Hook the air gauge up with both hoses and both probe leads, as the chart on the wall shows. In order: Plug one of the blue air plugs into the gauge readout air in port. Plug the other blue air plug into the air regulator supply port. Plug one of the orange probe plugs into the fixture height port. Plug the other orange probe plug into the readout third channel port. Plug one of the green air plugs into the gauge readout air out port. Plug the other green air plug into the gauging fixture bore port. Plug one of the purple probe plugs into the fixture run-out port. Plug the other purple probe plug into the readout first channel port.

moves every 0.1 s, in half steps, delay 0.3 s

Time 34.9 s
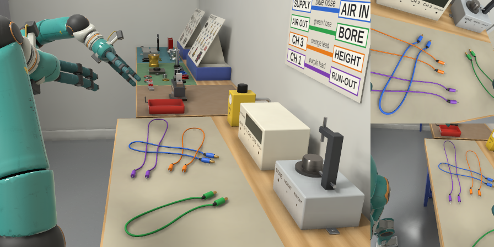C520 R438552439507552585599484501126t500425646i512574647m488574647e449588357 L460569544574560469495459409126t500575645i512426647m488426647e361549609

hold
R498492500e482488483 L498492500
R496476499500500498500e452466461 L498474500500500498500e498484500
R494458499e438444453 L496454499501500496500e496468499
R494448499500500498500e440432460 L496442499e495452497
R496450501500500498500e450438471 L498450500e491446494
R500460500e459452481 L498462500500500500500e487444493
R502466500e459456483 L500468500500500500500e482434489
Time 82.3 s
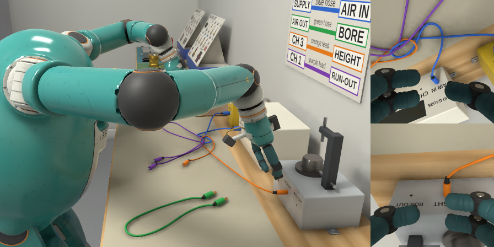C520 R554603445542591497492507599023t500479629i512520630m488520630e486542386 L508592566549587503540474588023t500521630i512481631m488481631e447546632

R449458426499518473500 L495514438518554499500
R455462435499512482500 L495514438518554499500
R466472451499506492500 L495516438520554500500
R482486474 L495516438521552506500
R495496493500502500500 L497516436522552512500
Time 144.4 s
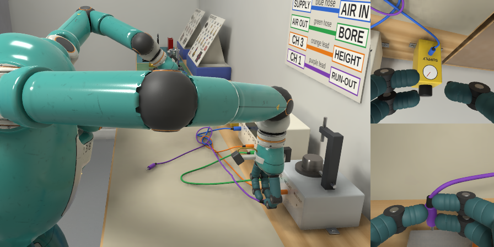C520 R550618436500600500482500598005t500487630i512508631m488510632e495542385 L506587587566567533460495591023t500520629i512480631m488481630e411533615

R506502501
hold
hold
R500500500500502490500e494486487
R500500500502504480500
R500498500504504476500
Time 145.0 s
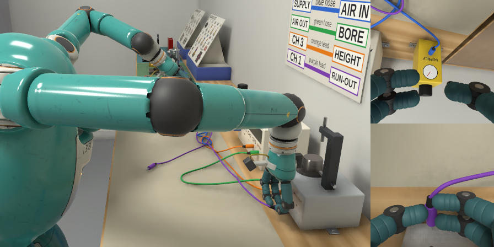C520 R555621436500600500481500598005t500487630i512508631m488510632e498546390 L506587587566567533460495591023t500520629i512480631m488481630e411533615

R500496498504504476500
R500500500504504476500
R502500502504504478500
R504500501502504488500
R506500499501502496500
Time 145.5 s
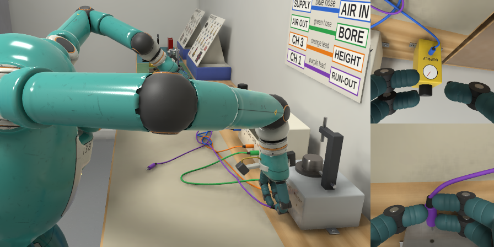C520 R555621436517599502484501599005t500487630i512508631m488510632e495543384 L506587587567567533460495591023t500520629i512480631m488481630e410533615

hold
hold
hold
R506500501t500516489i500488493m500485491
R512500502500498498500t500518487i500486491m500483489
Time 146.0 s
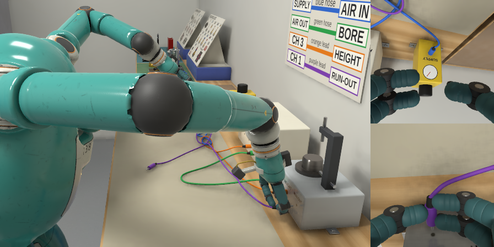C520 R557621437527596503487500599005t500487630i512508631m488510632e493543381 L506587587566567533460495591023t500520629i512480631m488481630e411533615

R514500501t500519486
R514500501m500482489
R514500503t500516489i500488493m500485491
R514500503
R512500502t500518487i500487491m500483490
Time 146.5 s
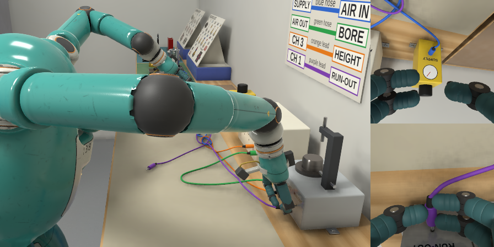C520 R559621437528596504486500599005t500487630i512508631m488510632e494543382 L506587587566567533460495591023t500520629i512480631m488481630e411533615

Rt500519486i500485490m500482489
hold
hold
R506498501
hold
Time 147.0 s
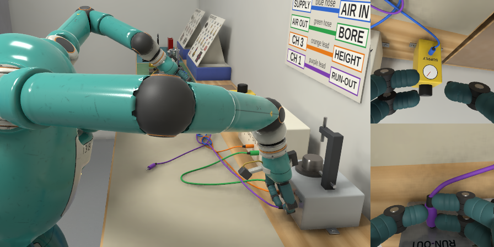C520 R560621437528596503486501599005t500487630i512508631m488510632e494544383 L506587587567567533460495591023t500520629i512480631m488481630e411533615

R512498502
R516498503
R520498504
R524498502
R526498503
R530498503
hold
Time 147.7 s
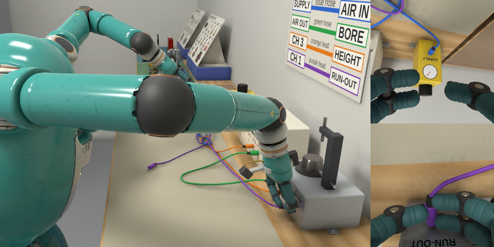C520 R561621437527596503486501599005t500487630i512508631m488510632e495544384 L505587587567567533460495591023t500520629i512480631m488481630e411533615

hold
hold
hold
R510500502i500486491
R502500500t500514490i500491493m500488492
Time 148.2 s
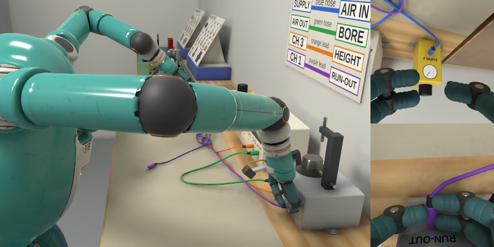C520 R562621437527596503486501599005t500487630i512508631m488510632e495545385 L505587587567567533460495591023t500520629i512480631m488481630e410533615

R500500500t500503496i500501497m500499496
R500500500499498504500t500495499i500509499m500507498
R500502500496496524500t500493500i500510500m500508499
R500504498492492545500t500492501i500510501m500508500
R498504502494492544500t500496501i500504501m500504501e527516572
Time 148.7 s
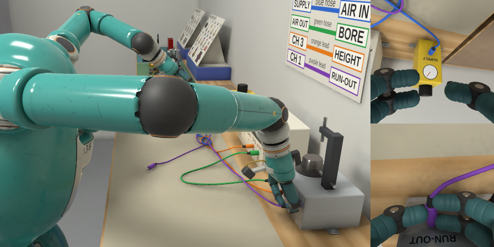C520 R562621437528596503486501599005t500488629i512509630m488510631e495544384 L506587587566567533460495591023t500520629i512480631m488481630e411533615

R497502504498496522500t500499500
R498500500499498506500t500501500
hold
hold
Rt500505500i500495500m500495500
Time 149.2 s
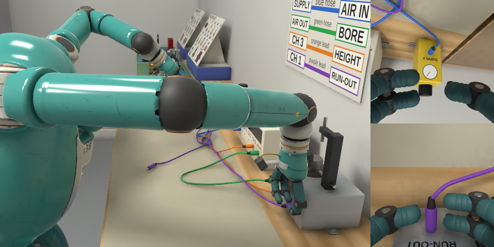C520 R561621437500600500481500598021t500480630i512518631m488518631e500547396 L506587587566567533460495591023t500520629i512480631m488481630e411533615

hold
Ri500495500m500495500
Rt500503500i500495500m500495500
Rt500503500i500495500m500495500
Rt500498500i500494500m500495500
Ri500494499m500500499
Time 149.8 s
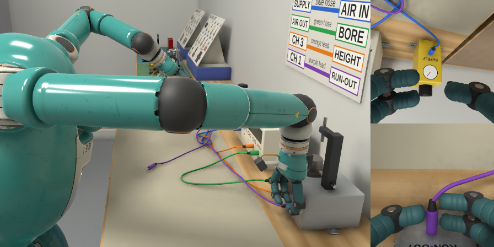C520 R561622437500600500481500598012t500485629i512514631m488514631e500547396 L506587587566567533460495591023t500520629i512480631m488481630e411533615

Ri500494499
Ri500494499
Ri500494499
Rt500504498i500497497m500498499
Rt500511494i500492494m500492496
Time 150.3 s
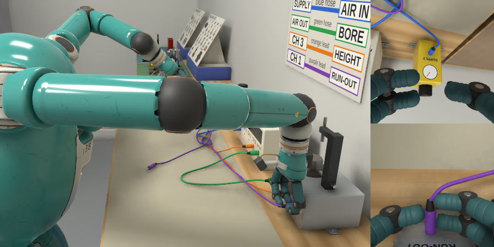C520 R561621437500600500481500598009t500484630i512509632m488511631e500547396 L506587587566567533460495591023t500520629i512480631m488481630e410533615

Rt500517490i500487491m500487493
Rt500518488i500485490m500487492
R502498500m500487493
R504500501t500516490i500485491
R508498501
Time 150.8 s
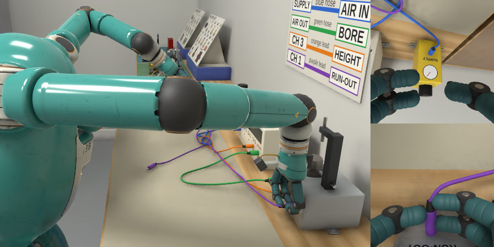C520 R561622437500600500481500598005t500487628i512508631m488509629e500547396 L506587587566567533460495591023t500520629i512480631m488481630e411533615

R510498502i500484490m500486492
R512498502t500516489
R514500503
R516500501
R518498501
